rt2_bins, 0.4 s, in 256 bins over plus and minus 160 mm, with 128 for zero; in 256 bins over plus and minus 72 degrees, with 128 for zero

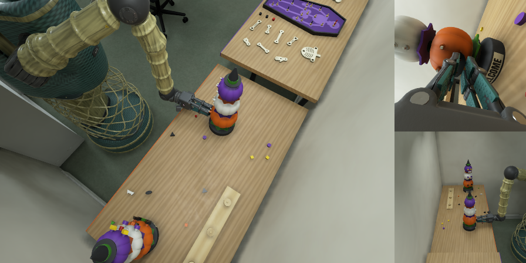R 779 -172 85, 95 -31 0, 0 0 -100, 14. Base. Camera 809 -649 947, -7 38 -92, 99 15 -1

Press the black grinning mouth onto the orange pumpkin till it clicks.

0 128 128 128 128 128 128 188 128 128 128
